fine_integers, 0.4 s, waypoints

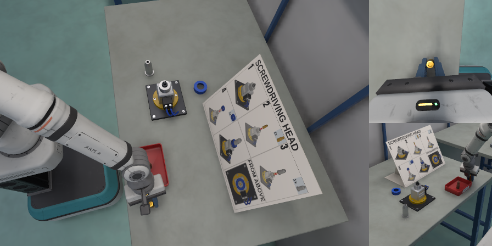R 468 -353 20, 3 -40 -92, -100 -7 0, 18. Camera 525 -422 806, 14 38 -92, 96 -26 4
46763,-35321,1990,20727,-19254,4269,1784

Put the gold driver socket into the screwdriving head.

47869,-32275,7582,22018,-18148,4089,778
